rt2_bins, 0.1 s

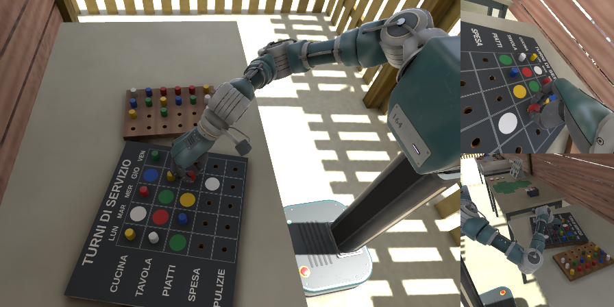R 559 -69 61, 0 0 -100, 95 32 0, 13, tips 15 32 124, 24 59 126, 6 61 125, -10 43 56, -22 42 51. Base. Camera 574 315 715, -16 -55 -82, -98 18 7

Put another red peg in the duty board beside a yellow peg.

0 128 128 125 128 128 128 255 128 128 128 128 128 128 128 128 128 128 128 128 128 128 128 128 128 128
